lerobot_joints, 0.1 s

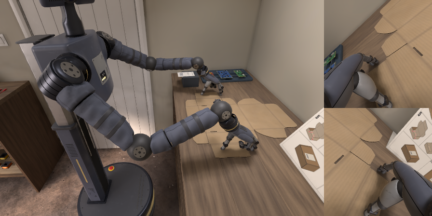R joints 41 13 -20 74 15 -76 15, 681 -204 876, -4 -1 -100, 100 1 -4, 96, tips 15 -12 123, 24 105 124, 6 108 125, -10 40 66, -21 39 60. L joints 49 33 -44 74 37 -66 27, 678 263 876, -4 0 -100, -100 -1 4, 96, tips 15 12 123, 23 -106 124, 6 -108 125, -10 -40 66, -21 -39 60. Torso joints 721. Base. Camera 398 -736 1439, -3 83 -55, 100 0 -5
{"right_j1.pos": 40.5, "right_j2.pos": 12.9, "right_j3.pos": -19.7, "right_j4.pos": 74.5, "right_j5.pos": 14.5, "right_j6.pos": -75.9, "right_j7.pos": 14.5, "right_grip.pos": 100, "right_thumb_x.pos": 15.0, "right_thumb_y.pos": -12.3, "right_thumb_z.pos": 123.0, "right_index_x.pos": 24.0, "right_index_y.pos": 105.4, "right_index_z.pos": 124.4, "right_middle_x.pos": 6.4, "right_middle_y.pos": 107.6, "right_middle_z.pos": 125.0, "right_ring_x.pos": -10.0, "right_ring_y.pos": 40.3, "right_ring_z.pos": 66.3, "right_little_x.pos": -21.0, "right_little_y.pos": 39.5, "right_little_z.pos": 60.0, "left_j1.pos": 48.8, "left_j2.pos": 32.9, "left_j3.pos": -43.7, "left_j4.pos": 74.4, "left_j5.pos": 36.6, "left_j6.pos": -66.2, "left_j7.pos": 27.3, "left_grip.pos": 100, "left_thumb_x.pos": 15.1, "left_thumb_y.pos": 12.3, "left_thumb_z.pos": 123.0, "left_index_x.pos": 23.2, "left_index_y.pos": -105.6, "left_index_z.pos": 124.3, "left_middle_x.pos": 6.1, "left_middle_y.pos": -107.9, "left_middle_z.pos": 124.8, "left_ring_x.pos": -9.9, "left_ring_y.pos": -40.3, "left_ring_z.pos": 66.3, "left_little_x.pos": -21.0, "left_little_y.pos": -38.6, "left_little_z.pos": 59.7, "t1.pos": 720.8, "forward.pos": 0.0, "left.pos": 0.0, "turn_left.pos": 0.0}

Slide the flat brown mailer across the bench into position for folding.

{"right_j1.pos": 38.0, "right_j2.pos": 13.8, "right_j3.pos": -19.5, "right_j4.pos": 78.8, "right_j5.pos": 14.6, "right_j6.pos": -77.7, "right_j7.pos": 15.3, "right_grip.pos": 100, "right_thumb_x.pos": 14.9, "right_thumb_y.pos": -12.0, "right_thumb_z.pos": 123.1, "right_index_x.pos": 23.6, "right_index_y.pos": 105.5, "right_index_z.pos": 124.3, "right_middle_x.pos": 5.4, "right_middle_y.pos": 106.3, "right_middle_z.pos": 125.3, "right_ring_x.pos": -10.0, "right_ring_y.pos": 40.3, "right_ring_z.pos": 66.4, "right_little_x.pos": -21.1, "right_little_y.pos": 39.2, "right_little_z.pos": 60.2, "left_j1.pos": 46.8, "left_j2.pos": 34.6, "left_j3.pos": -43.6, "left_j4.pos": 79.0, "left_j5.pos": 36.1, "left_j6.pos": -67.9, "left_j7.pos": 29.4, "left_grip.pos": 100, "left_thumb_x.pos": 15.1, "left_thumb_y.pos": 12.0, "left_thumb_z.pos": 123.1, "left_index_x.pos": 23.1, "left_index_y.pos": -105.7, "left_index_z.pos": 124.2, "left_middle_x.pos": 6.0, "left_middle_y.pos": -106.2, "left_middle_z.pos": 125.3, "left_ring_x.pos": -10.1, "left_ring_y.pos": -40.6, "left_ring_z.pos": 66.4, "left_little_x.pos": -21.1, "left_little_y.pos": -39.0, "left_little_z.pos": 59.8, "t1.pos": 720.2, "forward.pos": -0.1, "left.pos": 0.0, "turn_left.pos": 0.0}
